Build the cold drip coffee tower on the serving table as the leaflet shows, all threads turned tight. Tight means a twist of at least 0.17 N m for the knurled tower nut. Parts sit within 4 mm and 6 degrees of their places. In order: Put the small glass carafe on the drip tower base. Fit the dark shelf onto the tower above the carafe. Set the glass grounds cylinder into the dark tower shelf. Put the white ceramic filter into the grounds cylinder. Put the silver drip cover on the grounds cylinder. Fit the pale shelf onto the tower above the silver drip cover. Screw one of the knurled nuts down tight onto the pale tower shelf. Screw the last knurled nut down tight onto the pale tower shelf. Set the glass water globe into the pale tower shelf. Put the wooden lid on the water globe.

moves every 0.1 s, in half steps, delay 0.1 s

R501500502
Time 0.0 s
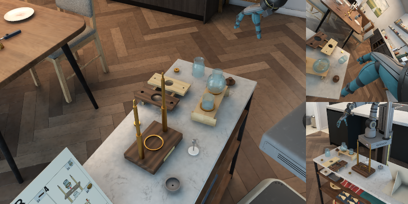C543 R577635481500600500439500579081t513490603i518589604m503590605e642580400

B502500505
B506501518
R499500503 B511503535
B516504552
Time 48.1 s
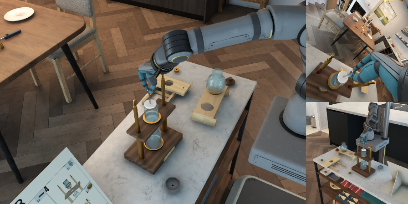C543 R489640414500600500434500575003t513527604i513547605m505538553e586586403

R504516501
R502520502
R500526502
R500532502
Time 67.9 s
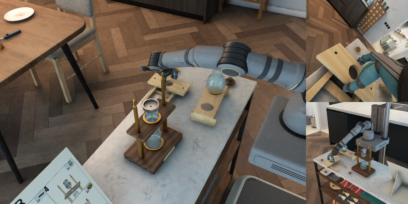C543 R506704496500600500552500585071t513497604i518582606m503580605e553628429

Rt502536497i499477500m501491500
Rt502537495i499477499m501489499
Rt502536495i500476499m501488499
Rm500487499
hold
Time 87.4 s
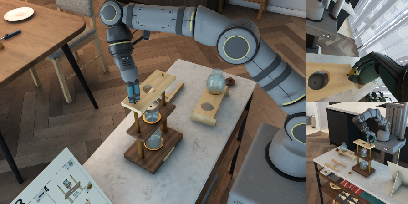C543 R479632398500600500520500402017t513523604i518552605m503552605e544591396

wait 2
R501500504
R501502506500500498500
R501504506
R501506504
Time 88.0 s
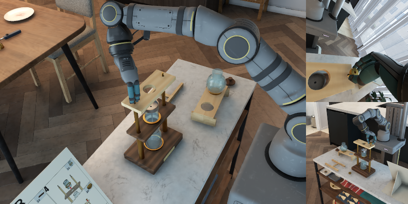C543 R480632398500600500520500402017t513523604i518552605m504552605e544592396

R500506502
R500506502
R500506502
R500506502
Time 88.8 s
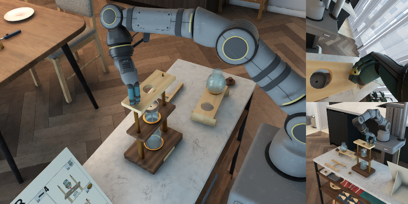C543 R479635399501600500520500402017t513523604i518552605m504552605e544592396

hold
R500504502
hold
hold
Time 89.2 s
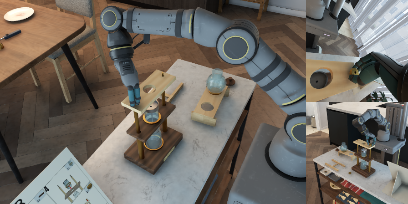C543 R479636399501600500520500402017t513523604i518552605m504553605e544592396

hold
R502500502500522500500
R500500502500548500500
R500500500500586500500
R500500500500616500500
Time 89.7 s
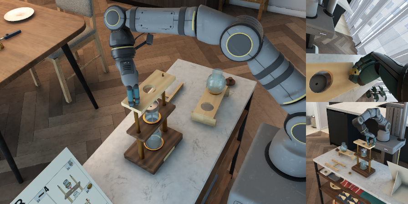C543 R479636399501600500501500400017t513523604i518552605m504553605e548587396

R500500500500636500500
R500500500500646500500
R500500502500648500500
R500500502500648500500t502516496i499491497
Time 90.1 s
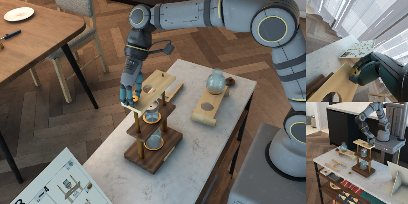C543 R479636398501600500433501426017t513523604i518552605m504553605e563574388

R500500502500644500500
R500500502500640500500
R500500502500630502500
R500500502500620502500
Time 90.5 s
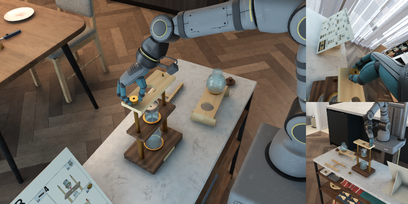C543 R479636398502600499401502484017t513524604i517553605m504553605e573569379

R500500502500614502500
R500500500500612502500t503513496i500488496m500491497
R498500502502612502500
R498500502502618500500
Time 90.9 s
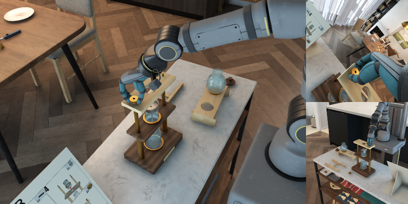C543 R479636398500600498414501551017t514524604i518553605m503553605e577568373

R497500503504630499500
R497500505504640499500
R499500504504648499500
R500500502504650499500
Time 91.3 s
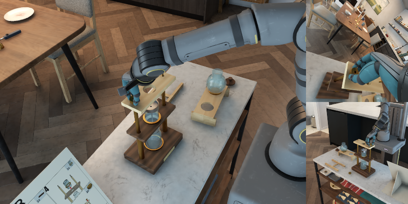C543 R479636399499600498468502595017t514523604i518552605m503552605e567571374

R500500502504650499500t501515496m501494498
R500500502503650497500
R500500502502650498500
R502500500502624498500t502516495i499491497
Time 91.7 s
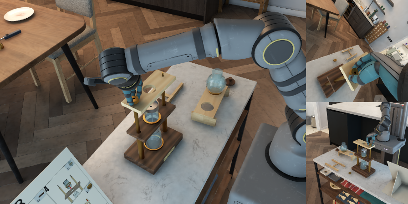C543 R479636399498600500537501593017t513523604i518551605m504552605e553578373

R502500500502582498500
hold
hold
hold
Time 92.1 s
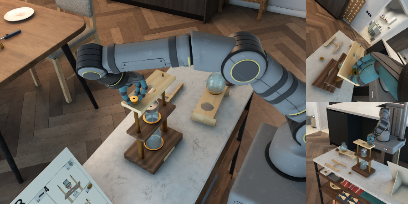C543 R479636399499600501574500567017t513523604i518552605m504553606e540589374

hold
R500500500500498498500t502512497i499493498m500495498
R500500500500494500500t501504499i500498499m500498499
R500498500498478500500t500499500i500501500m500501500
R500496502498458500500t500499500i500501500m500501500
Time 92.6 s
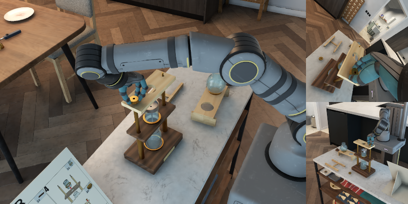C543 R479636399499600501574500568018t513523604i519553605m504553606e540588374

R498494502498422500500t500498500i500501500m500502500
R498492500500390500500t500498500i500502500m500502500
R500490500500366500500t499494500i500507500m500507500
R502490500500356500500t499494500i499509499m500509499
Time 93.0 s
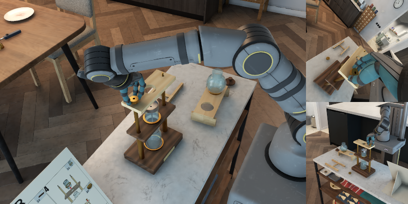C543 R478635399499600500548501587022t514521604i519555606m504556606e547582373

R504494499500352500500t499497500i499506500m500506499
R502496500502352500500m500502500
R502498498502352500500
R502500498500356500500
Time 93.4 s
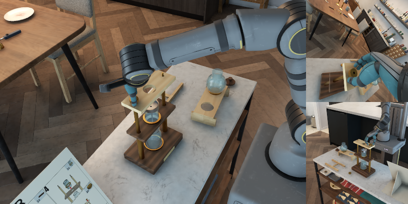C543 R479634399500600499473501596034t513516604i518562605m504563605e565571373

R502500498500366500500
R500498502500376502500
R499496504501384504500
R497496507499388504500
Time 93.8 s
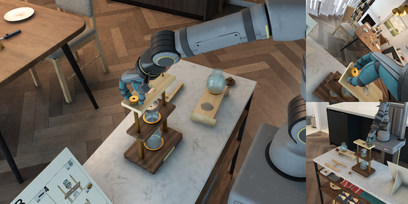C543 R479635398502600499411502545034t513516604i518562606m504562606e578568374

R497496505499386504500
R497496503498378502500
R498496500498368502500
R498496500499358504500
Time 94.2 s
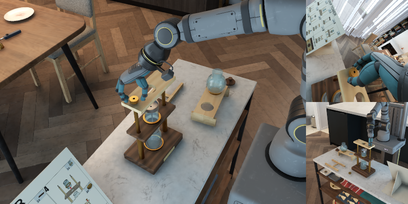C543 R479634398502600500401502486034t513516604i518562606m504562606e573569378

R498498500499352504500
R500500502499350504500
R501502504498350502500
R503506503498350500500
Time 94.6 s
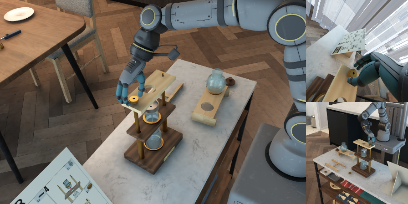C543 R479634398500600501440501420034t513516604i518562606m504562606e560577389

R503510503498350498500
R503510503498378498500
R503506503
R503502503500464500500
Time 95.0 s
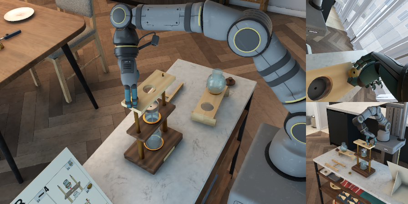C543 R479636398500600500511500401034t513516604i518562606m504562606e545591396

hold
hold
R500498500500500500500
Rt500504500i500496500m499496500
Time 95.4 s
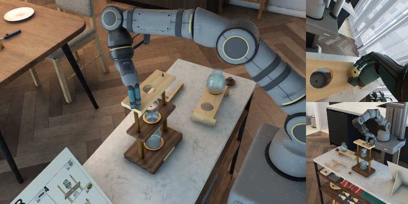C543 R479636399500600500521500402034t513516604i518562606m504562606e544592396

Rt500506500i500494500m499494500
Ri500494500
Rt500505500i500494500m500494500
Rt500501500i500498500m500499500
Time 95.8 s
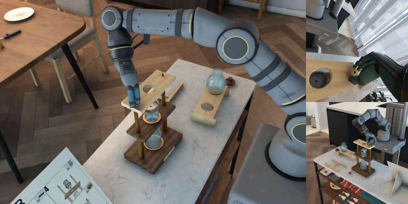C543 R479636399500600500520500402023t513521605i518556606m503556606e544592396

Rt501505499i500497499m500499499
Rt501509497i500496498m500499498
Rt501505499i500498499m500500499
R502500502500506500500t500506499i500497499m500498500
R502498500500524500500t501507499i500496499
R502498500500552500500t501508498i500495499
R502498498500586500500t501508498m500498499
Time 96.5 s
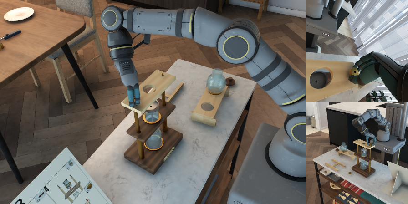C543 R479636399500600500517500402020t512522604i518554605m503554605e544591396

R502498498500616500500
R502498500500636500500
R500496500500646500500t502509498
R500496500500648500500t503511498i499496499
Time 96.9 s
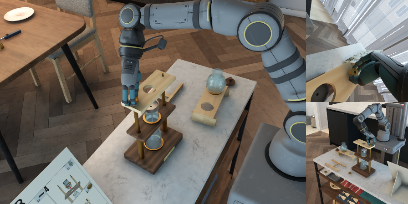C543 R479636398500600500457500410019t511522604i518553605m503553604e560577390

R500496500500648500500t503512498i499495499
R500498500500644502500
R500498500500638502500t503511497i500494498m501498499
R500498500500628502500m501497499
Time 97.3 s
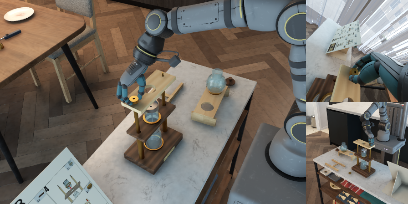C543 R479636398502600500405502467018t512524605i518554605m503554604e573569379

R498498500500618502500
R498496500500614502500
R498496500500612502500
R498498500502616502500t502507498i499492498m500494499
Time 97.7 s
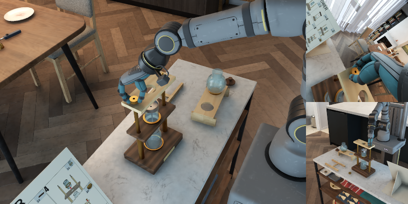C543 R479636398502600499405502531018t513525604i518554605m504555605e578568374

R497496503502624502500
R497498505504634501500
R497498505504642501500
R499498504504648501500
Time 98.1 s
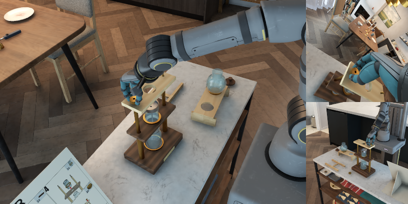C543 R479636398501600498444502583018t514525604i518554605m504555605e570570373

R501498504504650499500
R501498504504652499500
R502498502503650497500
R502500502502648498500t500509497i499495498m500496498
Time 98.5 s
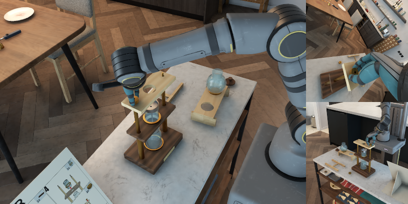C543 R479636399499600499520501598018t514524604i518553605m504554605e552578373

R504500499502620498500
R502500500502576498500
hold
R502498500500512500500t501508499i500495499
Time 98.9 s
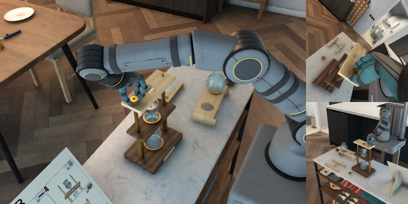C543 R479636399500600500571500570018t513524604i518554605m503554605e540588374

Ri500494498
Rt500509498
hold
Rt500506498i499496499m500497499
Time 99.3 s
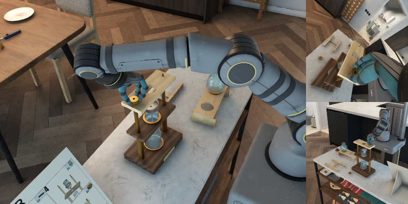C543 R479636399500600500575500566018t514524604i518554605m503554605e539590374

R502498500500496500500t500502500i500499500m500499500
R502498500500490500500t500499500i500501500m500501500
R502496500500474500500t500498500i500501500m500501500
R502494502500452500500t500498500i500502500m500502500
R500492502500418500500t500497500i500502500m500503500
R500492502500388500500t500495500i500505500m500506500
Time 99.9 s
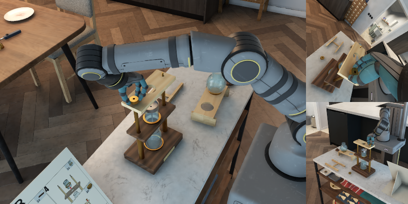C543 R479636399500600500568500573022t514522604i518556605m503556605e541587374

R500492500500364500500t499496500
R502492500500354500500t499497500i500504500
R502494500500352500500
R502496500500352500500
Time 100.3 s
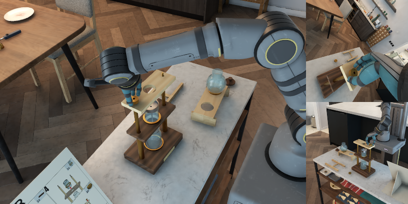C543 R478635399500600500510500599031t513518604i518561605m503561605e556576373

R502498500500354500500
R502500500498356502500
R502500500498366502500
R500498502498376502500
